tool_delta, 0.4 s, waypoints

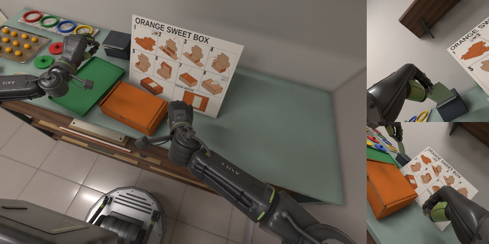R 1 525 292, -2 94 35, -6 -35 93, 0, tips 14 43 124, 22 52 126, 4 51 125, -12 51 122, -28 53 109. L -308 468 564, 22 54 81, -14 84 -52, 0, tips 15 -40 124, 21 -52 125, 4 -53 124, -12 -49 121, -27 -50 110. Base. Camera 1510, 6 89 46, 100 -6 0

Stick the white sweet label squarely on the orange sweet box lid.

R500500500t501503499i500498499m500499500r500501500l500500500 L538540430508506504500t500494498i500504498m500501499r500500500l500500500 B500500500
